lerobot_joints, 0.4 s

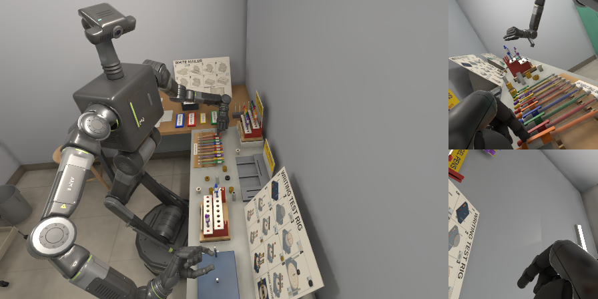R joints 36 71 -81 68 -138 -83 140, 457 -429 235, 96 21 16, -26 87 42, 9, tips 15 30 124, 16 64 125, 6 44 74, -10 41 66, -21 39 60. L joints -11 44 13 68 109 -98 -103, 240 396 33, -5 -51 -86, -26 84 -48, 3, tips 15 -33 125, 16 -58 125, 6 -44 73, -9 -40 64, -22 -39 58. Torso joints 384. Base. Camera 599 -689 928, -21 71 -67, 97 25 -4
{"right_j1.pos": 36.3, "right_j2.pos": 71.5, "right_j3.pos": -81.0, "right_j4.pos": 68.0, "right_j5.pos": -137.5, "right_j6.pos": -83.3, "right_j7.pos": 139.5, "right_grip.pos": 10, "right_thumb_x.pos": 15.2, "right_thumb_y.pos": 29.7, "right_thumb_z.pos": 124.4, "right_index_x.pos": 15.6, "right_index_y.pos": 64.4, "right_index_z.pos": 125.3, "right_middle_x.pos": 6.3, "right_middle_y.pos": 43.8, "right_middle_z.pos": 73.8, "right_ring_x.pos": -9.8, "right_ring_y.pos": 40.5, "right_ring_z.pos": 65.7, "right_little_x.pos": -21.0, "right_little_y.pos": 38.7, "right_little_z.pos": 59.8, "left_j1.pos": -10.8, "left_j2.pos": 43.5, "left_j3.pos": 12.6, "left_j4.pos": 68.2, "left_j5.pos": 109.3, "left_j6.pos": -98.4, "left_j7.pos": -102.5, "left_grip.pos": 3, "left_thumb_x.pos": 14.7, "left_thumb_y.pos": -32.9, "left_thumb_z.pos": 124.7, "left_index_x.pos": 15.8, "left_index_y.pos": -58.4, "left_index_z.pos": 125.2, "left_middle_x.pos": 6.3, "left_middle_y.pos": -43.9, "left_middle_z.pos": 72.8, "left_ring_x.pos": -9.5, "left_ring_y.pos": -40.4, "left_ring_z.pos": 64.4, "left_little_x.pos": -21.7, "left_little_y.pos": -38.8, "left_little_z.pos": 58.1, "t1.pos": 384.4, "forward.pos": 0.0, "left.pos": 0.0, "turn_left.pos": 0.0}

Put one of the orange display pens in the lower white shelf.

{"right_j1.pos": 36.3, "right_j2.pos": 71.5, "right_j3.pos": -81.0, "right_j4.pos": 67.9, "right_j5.pos": -137.5, "right_j6.pos": -83.3, "right_j7.pos": 139.5, "right_grip.pos": 10, "right_thumb_x.pos": 14.9, "right_thumb_y.pos": 29.7, "right_thumb_z.pos": 124.5, "right_index_x.pos": 15.1, "right_index_y.pos": 64.6, "right_index_z.pos": 125.2, "right_middle_x.pos": 6.1, "right_middle_y.pos": 43.9, "right_middle_z.pos": 73.5, "right_ring_x.pos": -9.8, "right_ring_y.pos": 40.6, "right_ring_z.pos": 65.5, "right_little_x.pos": -20.7, "right_little_y.pos": 38.6, "right_little_z.pos": 59.9, "left_j1.pos": -13.8, "left_j2.pos": 46.0, "left_j3.pos": 13.3, "left_j4.pos": 77.2, "left_j5.pos": 106.9, "left_j6.pos": -96.6, "left_j7.pos": -98.1, "left_grip.pos": 1, "left_thumb_x.pos": 14.8, "left_thumb_y.pos": -34.4, "left_thumb_z.pos": 124.3, "left_index_x.pos": 15.8, "left_index_y.pos": -57.4, "left_index_z.pos": 125.2, "left_middle_x.pos": 6.3, "left_middle_y.pos": -43.7, "left_middle_z.pos": 73.1, "left_ring_x.pos": -9.5, "left_ring_y.pos": -40.4, "left_ring_z.pos": 64.1, "left_little_x.pos": -21.4, "left_little_y.pos": -38.8, "left_little_z.pos": 58.9, "t1.pos": 384.4, "forward.pos": -0.2, "left.pos": -0.1, "turn_left.pos": 0.0}
